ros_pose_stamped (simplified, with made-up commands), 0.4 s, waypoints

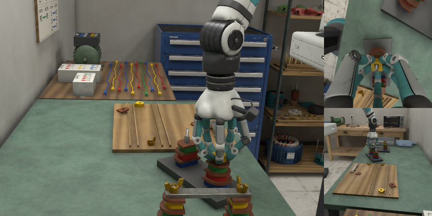R 466 295 98, -5 1 -100, 88 -48 -5, 24, tips 0 -25 143, 19 -8 146, 11 13 145, -11 14 146, -21 -8 146. Base. Camera 671 1071 451, -9 -95 -31, -100 9 4
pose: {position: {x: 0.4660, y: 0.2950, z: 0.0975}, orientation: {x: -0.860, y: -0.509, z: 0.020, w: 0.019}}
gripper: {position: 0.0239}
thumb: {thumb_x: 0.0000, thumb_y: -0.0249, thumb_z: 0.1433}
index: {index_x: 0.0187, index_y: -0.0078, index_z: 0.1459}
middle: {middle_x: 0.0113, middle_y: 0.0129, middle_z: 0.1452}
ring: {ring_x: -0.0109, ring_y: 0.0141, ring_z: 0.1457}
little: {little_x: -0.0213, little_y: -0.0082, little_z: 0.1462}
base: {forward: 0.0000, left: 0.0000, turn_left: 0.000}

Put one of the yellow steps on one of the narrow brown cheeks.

pose: {position: {x: 0.4657, y: 0.2953, z: 0.0944}, orientation: {x: -0.860, y: -0.510, z: 0.019, w: 0.019}}
gripper: {position: 0.0254}
thumb: {thumb_x: 0.0000, thumb_y: -0.0259, thumb_z: 0.1434}
index: {index_x: 0.0197, index_y: -0.0078, index_z: 0.1459}
middle: {middle_x: 0.0123, middle_y: 0.0130, middle_z: 0.1453}
ring: {ring_x: -0.0119, ring_y: 0.0142, ring_z: 0.1458}
little: {little_x: -0.0224, little_y: -0.0082, little_z: 0.1463}
